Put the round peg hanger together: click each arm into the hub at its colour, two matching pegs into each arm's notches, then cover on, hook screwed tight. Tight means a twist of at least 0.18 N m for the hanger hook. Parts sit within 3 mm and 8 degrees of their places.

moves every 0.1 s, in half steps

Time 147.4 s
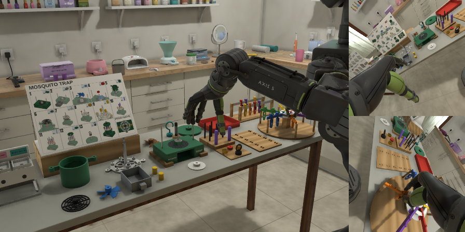C520 R644636632500600501400500504005t515534624i516561625m507545563r490543556l478542551e735563608 L521583464500600501556501417096t515512623i521394624m504394625r487393622l472396602e588555398

Rm500497504r500497503l501497503
Rt500497500i500502500m500500505r500498506l501498505
Rm500498506r500499504
R499492501m500500507r500500503l500500502
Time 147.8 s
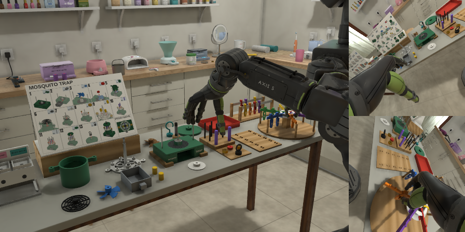C520 R644636632500600501400500504012t515528624i515566625m507544568r490540561l479539555e735563608 L521583464500600501556501417096t515512623i521394624m504394625r487393622l472396602e588555398

R499476501r500500502l500500502
R489472502r500500502
R470480503m499501502r500500502
R467494502501500499500r500500502l500500502
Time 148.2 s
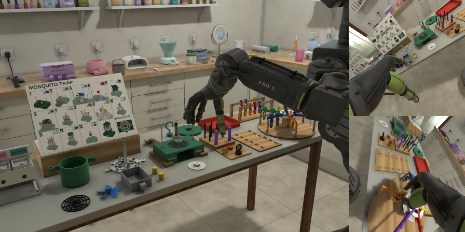C520 R642632632500600501400500504011t515528624i515566625m506543573r490540564l478539557e734563609 L521583464500600501556501417096t515512623i521394624m504394625r487393622l472396602e588555398

R479508503r500500502e483488526
R490518501r500500502e489488518
R499524501l501500501e491490514
R501526501e497490508
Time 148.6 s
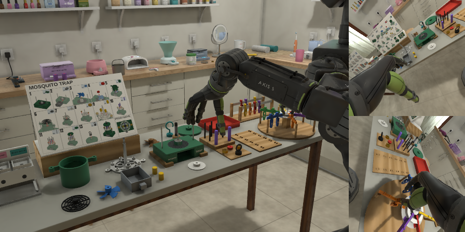C520 R639632632501600502400500504015t515525625i516566625m506544574r490540566l478539559e731560614 L521583464500600501556501417096t515512623i521394624m504394625r487393622l472396602e588555398

Rt500504499e497494505
Rt501505500
Rt501506500
Rt501507500
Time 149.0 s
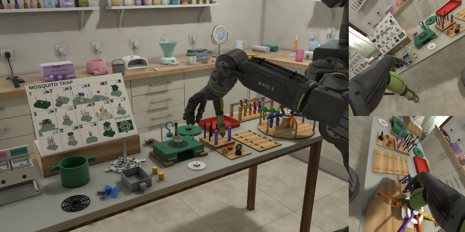C520 R638632632502600502400502505015t514525624i516566625m506544574r490540566l479539559e730560615 L521584464500600501556501417096t515512623i521394624m504394625r487393622l472396602e588555398

R505516503
R503502503t501508499
R498488510498502504500t501507499
R489476521500508506500
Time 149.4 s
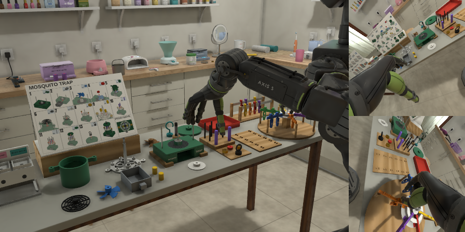C520 R639631633501600501400501505008t515531624i516566625m506544574r490540566l479539559e731560614 L521583465500600501556501417096t515512623i521394624m504394625r487393622l472396602e588555398

R476474543500520503500t500498500
R459480568501534501500
R445490595500546500500t500496500
R435496611500552500500
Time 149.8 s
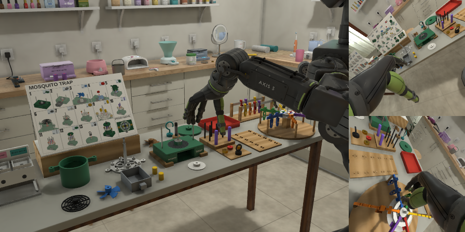C520 R631627646500600500404500528010t515530624i516566625m506544574r490540566l479539559e724558622 L521583464500600501556501417096t515512623i521394624m504394625r487393622l472396602e588555398

R431498615501554499500t500499500
R432498616501556499500
R432500617503558500500
R434502615503558500500e391476552 Le499500499
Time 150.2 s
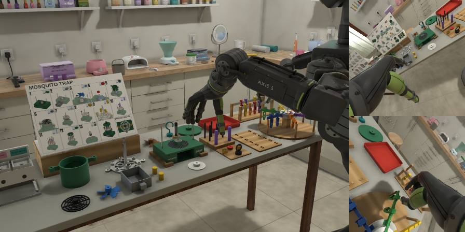C520 R616627671501600499423501564011t515528624i516566625m506544574r490540566l479539559e705554636 L521583465500600501556501417096t515512623i521394624m504394625r487393622l472396602e588555398

R439504606503552500500
R449508591503542500500
R467518562503530500500
R484522533503516500500
